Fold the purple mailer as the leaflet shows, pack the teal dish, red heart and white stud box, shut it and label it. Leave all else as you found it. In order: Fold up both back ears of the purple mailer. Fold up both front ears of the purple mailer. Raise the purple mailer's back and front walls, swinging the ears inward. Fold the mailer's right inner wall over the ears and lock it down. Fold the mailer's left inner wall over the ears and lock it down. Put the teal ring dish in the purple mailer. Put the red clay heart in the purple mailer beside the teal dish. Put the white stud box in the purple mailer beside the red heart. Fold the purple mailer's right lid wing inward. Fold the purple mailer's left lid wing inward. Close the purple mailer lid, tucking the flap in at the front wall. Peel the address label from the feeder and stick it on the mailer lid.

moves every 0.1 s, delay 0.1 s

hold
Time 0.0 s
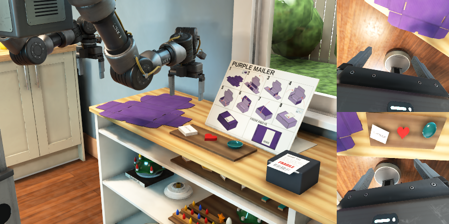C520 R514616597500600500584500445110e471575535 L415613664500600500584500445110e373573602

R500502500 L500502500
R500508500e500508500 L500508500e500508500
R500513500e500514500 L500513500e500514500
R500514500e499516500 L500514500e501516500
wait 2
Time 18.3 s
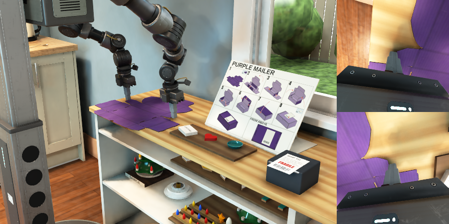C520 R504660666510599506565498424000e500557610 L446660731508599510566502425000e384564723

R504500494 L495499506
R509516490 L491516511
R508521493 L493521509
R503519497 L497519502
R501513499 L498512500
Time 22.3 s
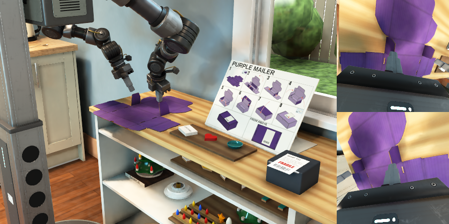C520 R487643673502590543562533429000e509558590 L452643714543590496562467429000e363567728

R487496450495499497500 L449496491503500504500
R484505450494499497500e504503476 L448505488503500506500
R482512449493499497500e500505480 L448511485503501507500
R481515451492500497500e497508484 L450515484503501507500
R480518452492499497500e494511486 L451518484504501508500
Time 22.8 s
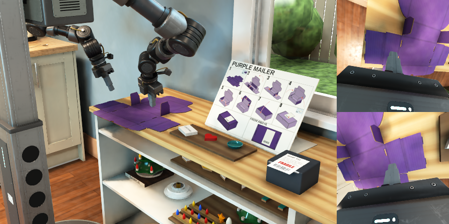C520 R480643650506593535564524427000e513558576 L427643710536593501564477427000e345564730

R480520454492499497500e492513487 L452520484504501508500
R484517463493499498500e493511490 L462516487503501506500
R491509480496500499500e495506495 L479509493
hold
L500501500500500501500
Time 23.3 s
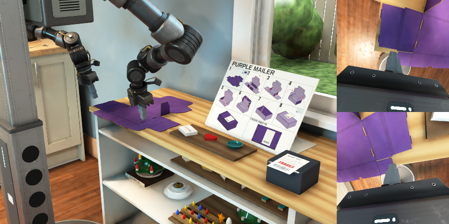C520 R472650633509596526565514425000e510563571 L410650704528596506564486425000e334565728

hold
hold
hold
R502514498496498500500 L499513494500498504500
R505527497492496500500 L498527488500497508500
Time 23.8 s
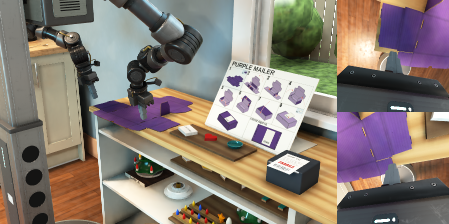C520 R472650633509596525565514425000e510563571 L410650704527596506565487425000e334565727

R506531497490495500500 L498532485500496509500e525519487
R506525498491496500500 L499526488501497509500
R502519500492497499500 L501519492501498508500
R498514502492499499500 L502513495501499508500
R494507504e490504521 L504507495501500506500
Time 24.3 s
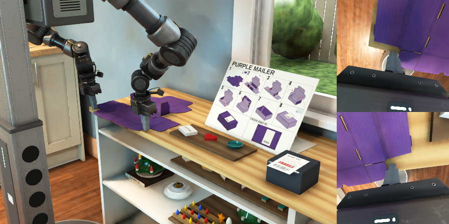C520 R474662633508599512570503428000e506566578 L410662699512599508570497428000e344572722

R493502506 L506503494
R492502507500500500500 L507501494
R492501508 L508500494
R494497507 L505496496
R493491507 L506490495
